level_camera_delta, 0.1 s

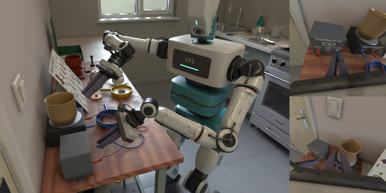R -239 401 755, -63 58 -53, -64 0 77, 22. L -171 565 633, -75 66 -1, -32 -34 89, 9. Base. Camera 616, 1 48 88, 100 -1 0

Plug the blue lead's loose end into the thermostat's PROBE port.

L491500497500500500491 B500500500
